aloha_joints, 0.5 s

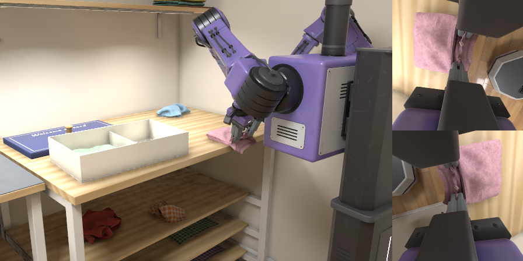R joints 139 20 15 117 -38 -11 -64, 499 -161 35, 29 29 -91, 93 14 34, 4. L joints 124 -5 45 100 -74 -37 26, 487 -74 34, 36 -19 -91, -93 -14 -34, 4. Torso joints 687. Base. Camera -546 905 455, 77 -58 -27, -60 -80 1
[2.171, -0.092, 0.786, 1.741, -1.296, -0.654, 0.445, 0.05, 2.427, 0.352, 0.257, 2.047, -0.664, -0.197, -1.114, 0.05, 0.687, 0.000, 0.000, 0.000]

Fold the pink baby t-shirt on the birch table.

[2.137, -0.062, 0.815, 1.733, -1.212, -0.685, 0.371, 0.18, 2.414, 0.388, 0.281, 2.036, -0.623, -0.303, -1.105, 0.18, 0.687, 0.000, 0.000, 0.000]
